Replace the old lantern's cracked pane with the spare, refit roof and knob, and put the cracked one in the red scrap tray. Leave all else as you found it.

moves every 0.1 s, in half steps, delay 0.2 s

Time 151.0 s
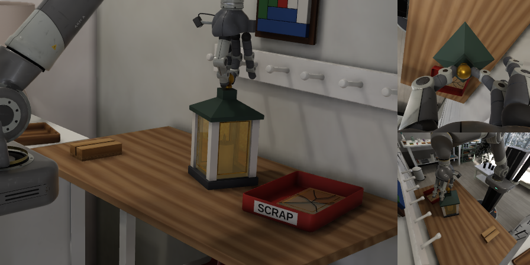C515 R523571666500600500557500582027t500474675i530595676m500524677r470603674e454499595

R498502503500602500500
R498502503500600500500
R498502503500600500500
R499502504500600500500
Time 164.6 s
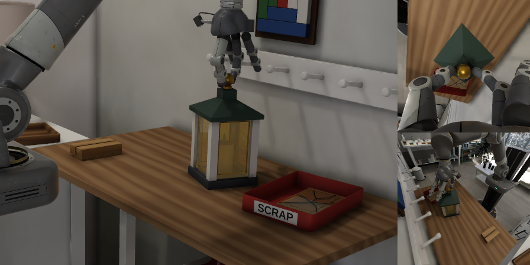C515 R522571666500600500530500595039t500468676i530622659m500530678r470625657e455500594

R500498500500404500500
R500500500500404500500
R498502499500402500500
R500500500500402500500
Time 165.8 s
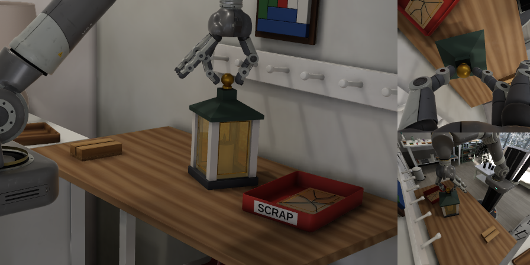C515 R522571666501600500401501483039t500468676i530622659m500530678r470625657e461502588

hold
R500500500
hold
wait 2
R500502500
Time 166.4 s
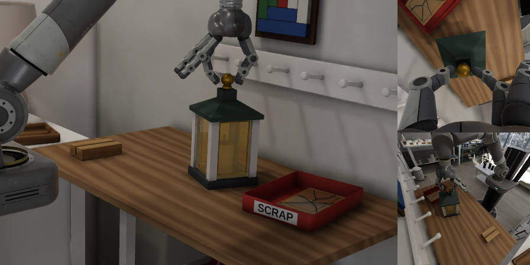C515 R522571666501600500402501482039t500468676i530622659m500530678r470625657e461502589

hold
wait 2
R500500500500506500500t500505500i500503497m500496500
R500500500500514500500
R500500500500516500500m500496500
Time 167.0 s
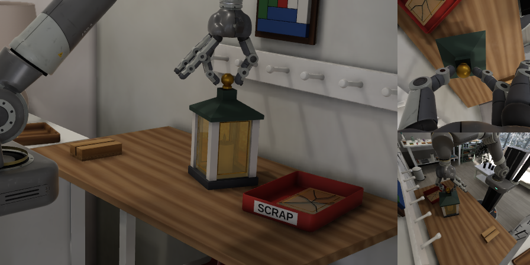C515 R522571666501600500401501484038t500469676i530622659m500529678r470625657e461502589

R500498500500520500500t500501500i500503497m500496500
R500498500500540500500t500503499m500496499r500499501
R501500498500564500500t500513496i500500499m500481494r500495504
R500500497500582500500t500523491i500497503m500468486r500493506
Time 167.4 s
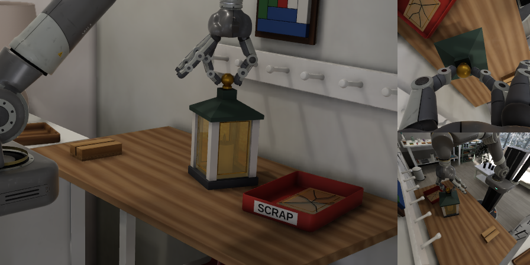C515 R523571666500600500401500512030t500472676i530621660m500525678r470624657e460502589

R498498499500592500500t500524490i500494505m500466484r500492506
R498498499500596500500t500523491i500493505m500468486r500492506e493496505
R498498499500598500500t500521493i500493505m500471488r500492506
R498498499501598498500t500520493i500494504m500472488r500492505
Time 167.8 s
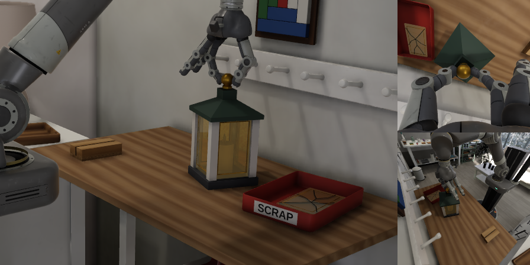C515 R523572666500600500426500567027t500474675i530615666m500523677r470616664e459501591

R497498500501598498500t500519493i500494504m500473489r500492505
R497498500500598500500t500518494i500494504m500474490r500492505
R497498500500598500500i500495503m500475490r500492505
R497498500500598500500r500492505
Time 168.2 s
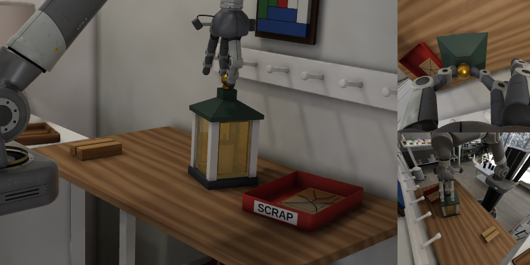C515 R523572666500600500494500600027t500474675i530607671m500524677r470606671e456500593

R497498500500596500500t500517494i500498501m500476490r500493503
R496498502501596498500i500498501m500476491r500496502
R496498502501598498500i500497501m500477491r500497501
R498498503502598501500r500497501
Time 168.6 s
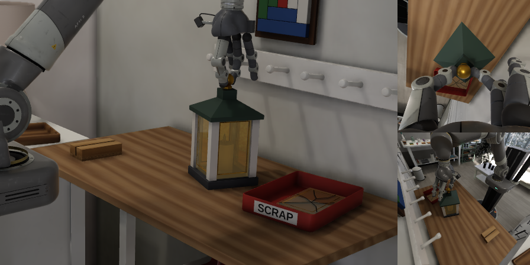C515 R523572666501600500571500570027t500474675i530603673m500524677r470597675e453499596

R498498503502598501500t500516495i500497501
R498498503500598500500i500496502e492500507
R498498503500596500500i500495502
R498498503500596500500t500515495m500478492
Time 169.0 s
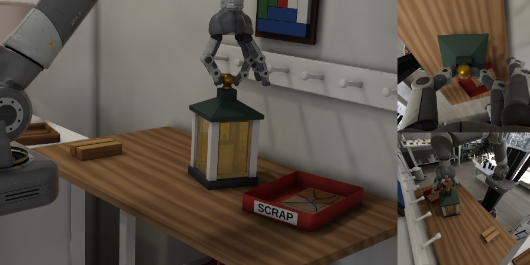C515 R523572666500600500600500502027t500474675i530598675m500524677r470594676e451499598

R499498504500598500500
R499498504501598498500i500499500m500479492
R500498503501598498500t500514495
R500498503500598500500m500480493
